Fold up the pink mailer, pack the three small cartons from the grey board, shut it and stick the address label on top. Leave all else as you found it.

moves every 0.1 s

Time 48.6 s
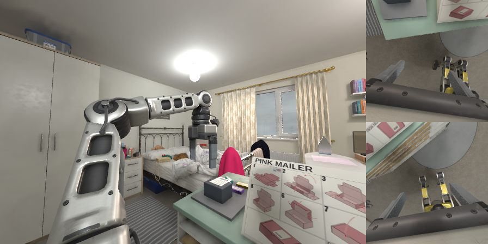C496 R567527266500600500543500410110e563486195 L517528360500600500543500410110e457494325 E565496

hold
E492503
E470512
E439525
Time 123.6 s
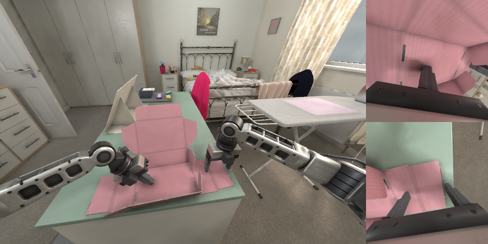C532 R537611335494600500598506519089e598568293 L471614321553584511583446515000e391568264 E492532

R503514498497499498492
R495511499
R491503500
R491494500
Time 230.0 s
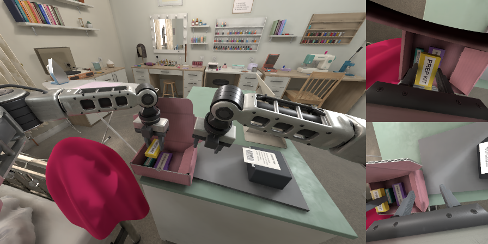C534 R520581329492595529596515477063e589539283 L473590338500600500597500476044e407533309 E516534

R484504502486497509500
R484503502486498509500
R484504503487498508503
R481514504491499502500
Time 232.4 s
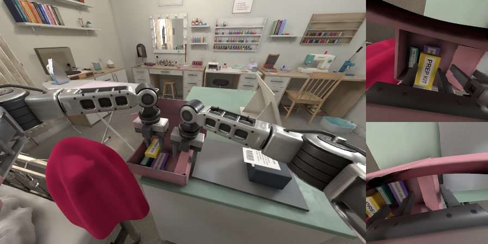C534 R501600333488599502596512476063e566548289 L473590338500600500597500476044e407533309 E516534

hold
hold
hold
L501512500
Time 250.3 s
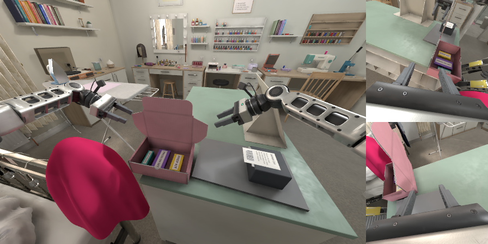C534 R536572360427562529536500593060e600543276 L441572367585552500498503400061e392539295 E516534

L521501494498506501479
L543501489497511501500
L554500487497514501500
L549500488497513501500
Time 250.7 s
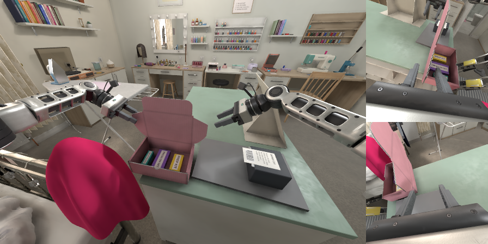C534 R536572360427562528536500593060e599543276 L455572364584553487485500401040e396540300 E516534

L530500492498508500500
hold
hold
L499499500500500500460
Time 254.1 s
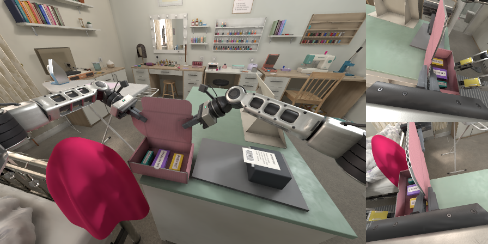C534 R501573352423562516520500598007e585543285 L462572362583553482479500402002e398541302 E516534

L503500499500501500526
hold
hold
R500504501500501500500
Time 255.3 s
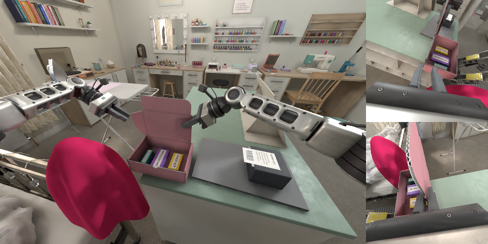C534 R501573353423561517521500598007e585543285 L439572367579561496495500400020e393538297 E516534

L510501524500499500495
L518501511500505500500
L520501500500510500500
R500504500 L520500497501512500500
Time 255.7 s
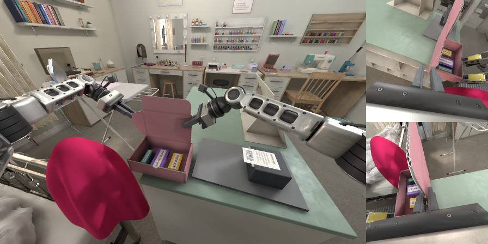C534 R501573353423561517522500598007e585543285 L445572372578561491489500401015e401538305 E516534

L515501493500509500508
L506500487500504500500
L502500482500501500522
L506500483e483497487
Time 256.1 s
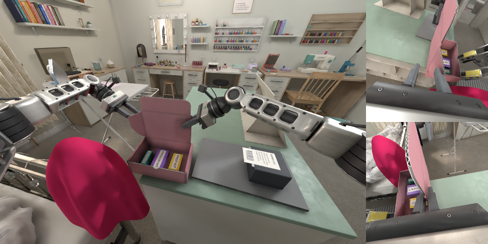C534 R500573352422561516519499598007e585543285 L449572367577562485481500402045e400539304 E516534

L512500485499500500517
L518500487
L521500488
L524500489
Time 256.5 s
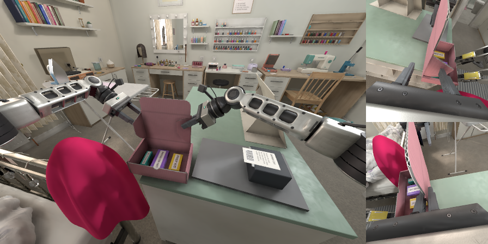C534 R500573352422561515519500598007e585543285 L455572362577562485481500402062e396538300 E516534

L525500493
L523500499
L519501501500500500468
L513503501
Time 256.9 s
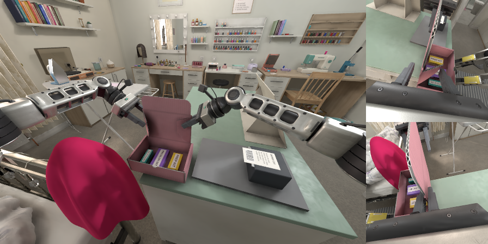C534 R501573353423561518522500598007e585543285 L465572360577562485481500402060e397539301 E516534

L507503500500500500460
L504502500500500500477
hold
L503502499500500500497
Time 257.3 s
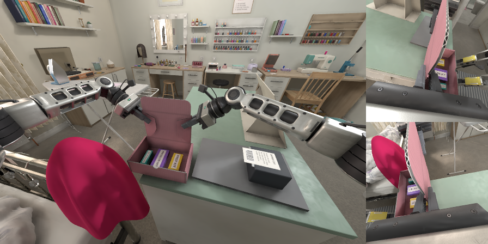C534 R501573353423561516521500598007e585543285 L467573360577562485481500402009e398539302 E516534

L501501495500500500540
L499499489500500500540
L496499483500499500540
L493499480500499500540e483494483
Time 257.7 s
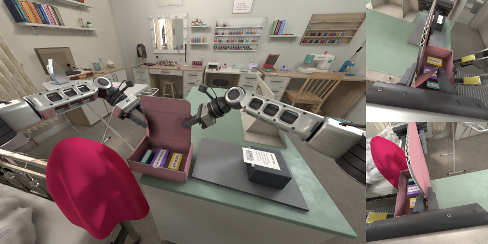C534 R501573353423561517521500598007e585543285 L466572356577562485480500402060e394539299 E516534

L487500485500499500540
L478500497500500499516
L471500505
L469500508
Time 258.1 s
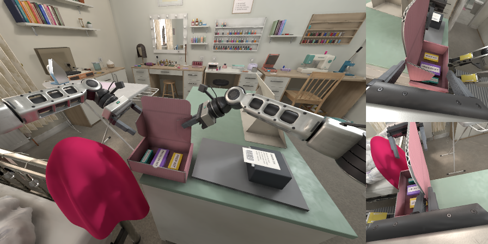C534 R501573353423561517522500598007e585543285 L458572353578561485481500402104e390537294 E516534

L466501507
L460501505
L465500503
L483500501
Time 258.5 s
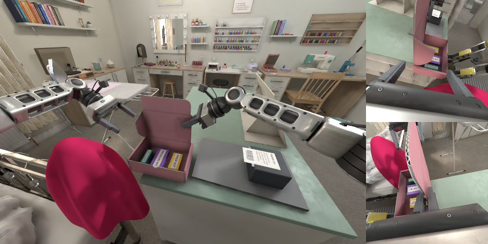C534 R501573353423561517522500598007e585543285 L442572355578561485481501402104e389538292 E516534

L497501501
hold
hold
hold
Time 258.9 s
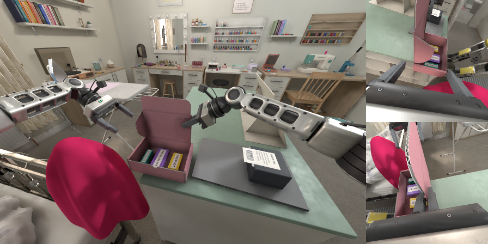C534 R501573353423561517522500598007e585543285 L441572355578561485481500402104e389538292 E516534

R499505495507501497500 L500496492501501508460
R497506490514501495500 L499491485503501516460
R497507486517500494500 L498487482504501518460
R498508486517500494500 L498488483504501518460
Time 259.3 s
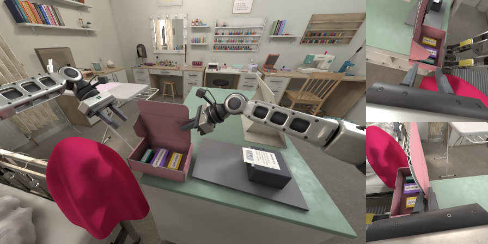C534 R499573349426560530522479595007e591542282 L441568349563577487479500402029e386535289 E516534

R498509487517500494500e515489492 L498489483504501518460
R498510487518500494500e511487494 L498488482504501518476
R499512488518500494500e510490494 L497488482504502518500
R499513488517500495500e509498494 L497488483504502519500
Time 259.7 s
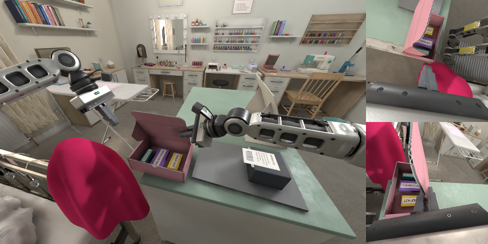C534 R498576343430554546520452586007e596538279 L440564341539592492477501403000e384532286 E516534

R499514488516500495500e508511494 L498488483504501519500
R499515488516500494500 L502487483504501517500
R499516489516500494500 L518492484507500512500
R500516490516500495500 L537496484512499507500
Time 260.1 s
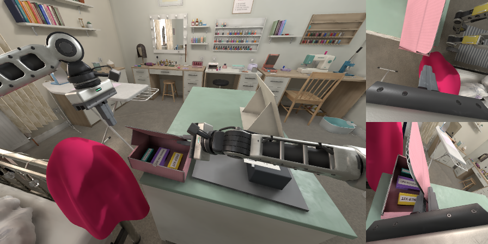C534 R497580338433545559515430570007e599547276 L445559334518598501477505403000e385530287 E516534

R500516491517500495500 L546499484514499504500
R500515493516501495500 L547499484514499503500e512489515
R501510496509501497500 L547499484513499503500
L547498484513499503500
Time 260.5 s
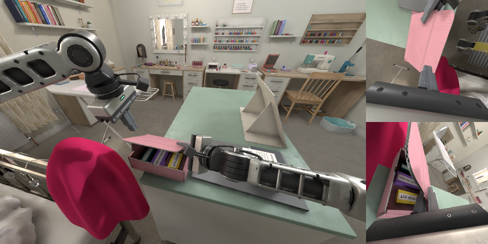C534 R496584335435536567512418556007e599561272 L465558327512597522477524406000e390526293 E516534

L547498484513498503500
L546501484513498503500
L543514490508499501500
L536528496
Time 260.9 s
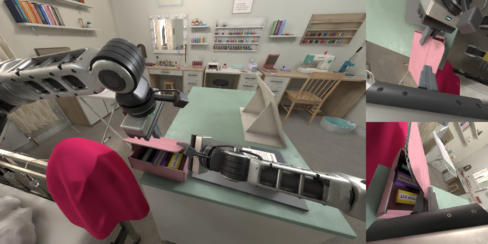C534 R496584335435536567512418556007e599561272 L484562322509593537478538410000e406521307 E516534

L519530494
L504526489e504506503
L497525489
L497528492
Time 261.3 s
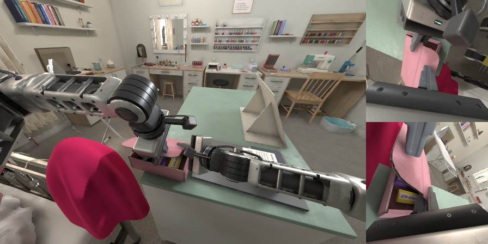C534 R496584335435537567511418556007e599561272 L487573318509592537478538410000e411524311 E516534

L497532493
L498534494
L499529501
L501521510
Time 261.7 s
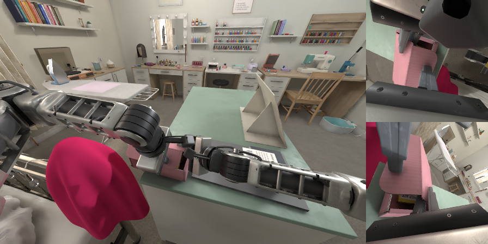C534 R496585335436537567510418556007e599561272 L487584318510592537479539410000e410530311 E516534

L502515515
L502511514
L501507509
hold
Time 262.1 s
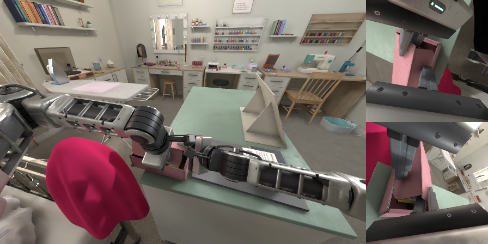C534 R497585336436537567511418556007e599561272 L488587322510593537478538410000e411532312 E516534

L499503502500500501500
hold
R499499498501500501500 L499503502
R499503496505500500500 L498508506499503501500
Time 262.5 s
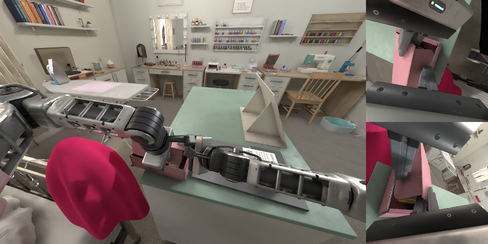C534 R497585336436536568511417554007e599561272 L488587322510593537477538410000e411532312 E516534

R498507494510499498500 L497514510499507501500
R497510493512499497500 L496516507
R498511493511499497500 L496515502
R498512493511499497500 L497512499501500500500
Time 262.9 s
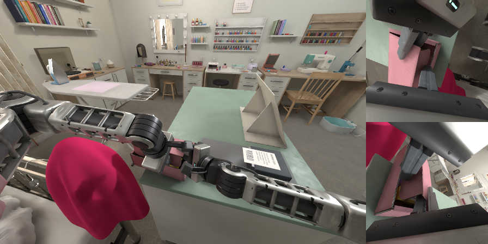C534 R496588334438526574507408538007e597571267 L487593323512593535471537412000e409535310 E516534

R499512494511499496500 L497509498
R499509495
R499506496501499499500 L499500502
hold
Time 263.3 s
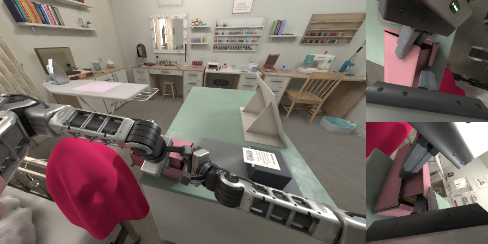C534 R496590334439521576505405530007e596577264 L486596322512593535471537412000e408537310 E516534

hold
L493484499497501501500
L486470498494503502500
L484461505496503502500e485478488
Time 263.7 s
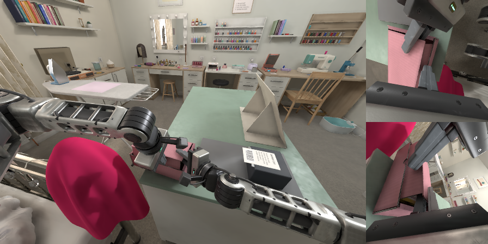C534 R496590333438521576505405530007e596577263 L483588321511595530468532411000e405534308 E516534

R501504499499499499500 L486462515
L492476525
L497494530
L501504532
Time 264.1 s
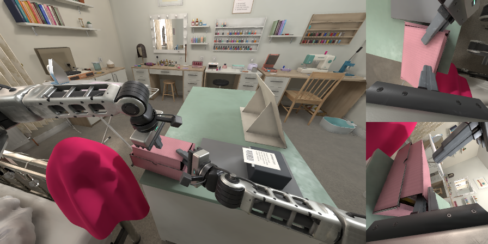C534 R496590333438521575504405530007e596577263 L480580332511595529468531411000e402529305 E516534

L502507532
L505514536497499501500
L508521541495500502500
L510525544494500502500
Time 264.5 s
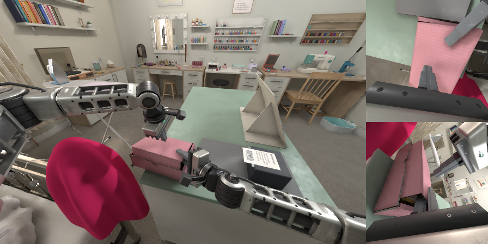C534 R495590333438521575504405530007e596577263 L482587348509597524467525409000e408532310 E516534

L510524541494500502500e528507516
L507518525e519503510
L503513509
L500510501
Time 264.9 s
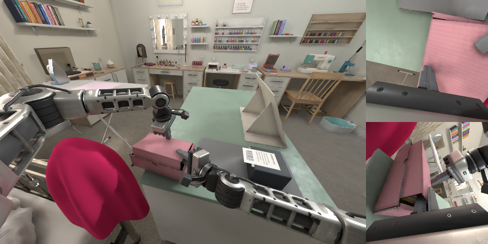C534 R496590333438521575504405530007e596577263 L485594357507598520467521408000e416534314 E516534

R501504500499500500510 L500509500
R500504500499500500509 L500508500
hold
R500500500
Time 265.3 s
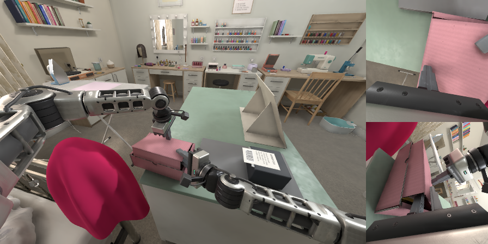C534 R496591333438522575504405531016e596577263 L485594357507598520467522408000e416535315 E516534

R501500499
R506498493
R512496487
R515495483
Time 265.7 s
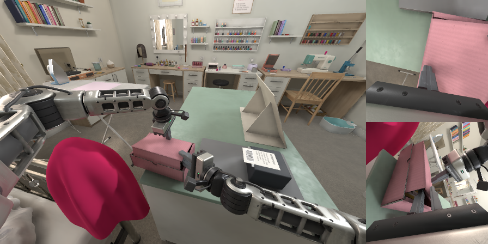C534 R499590329438522575504405531016e599576261 L485594357508598520467522408000e416535315 E516534

R515495483
R515495483
R515493484e516491488
R512483486
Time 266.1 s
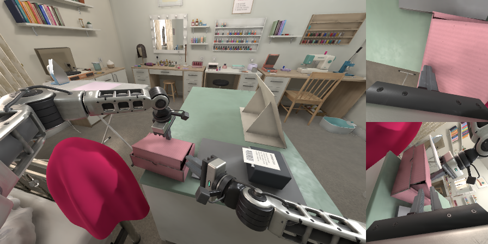C534 R505587321438522575504405531016e606574255 L485594357507598521467522408000e416535315 E516534

R509472489
R508466491
R508468492
R505480495
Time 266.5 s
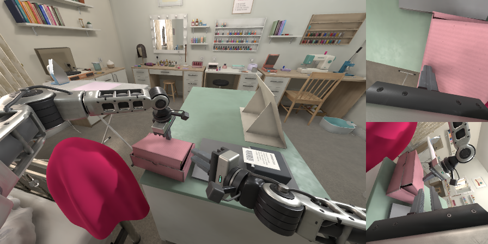C534 R509573317438522575504405531016e612565255 L485594357508598521467522408000e416535315 E516534

hold
hold
hold
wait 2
R500500502
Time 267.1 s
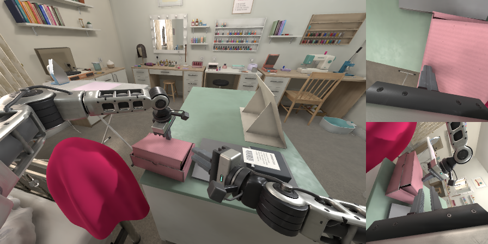C534 R509573317438522575504405531016e612564255 L485594357508598521467522408000e416535315 E516534

hold
hold
hold
L498497495
L495487489
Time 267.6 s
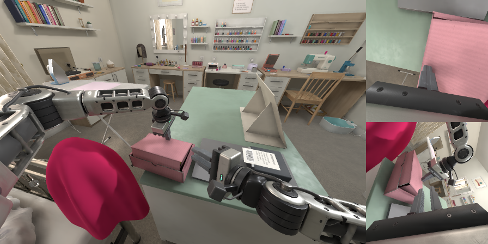C534 R509573317438522575504405531016e612564255 L484593356507598520467521408000e415534314 E516534

L490481474
L485482459
L482484453
L483487455
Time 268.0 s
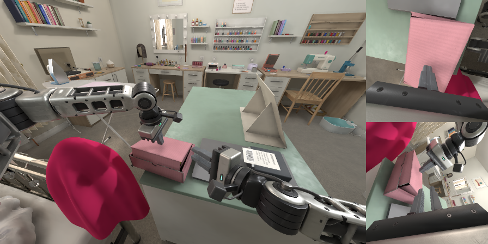C534 R509573317438522575504405531016e612564255 L478585339507598520467522408000e406532308 E516534

L489498470499501501500
L496509487e494501496
L499515496499500500500e499501499
L499515497
